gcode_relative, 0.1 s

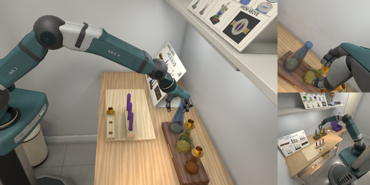R 723 213 242, 1 0 -100, 96 28 1, 45, tips 15 17 124, 21 77 125, 4 77 125. Base. Camera 634 -458 793, -10 80 -59, 98 17 7

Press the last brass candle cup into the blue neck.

G91 G1 X-22.2 Y8.3 Z-2.2 A0.0 B0.0 C1.0 S45.3
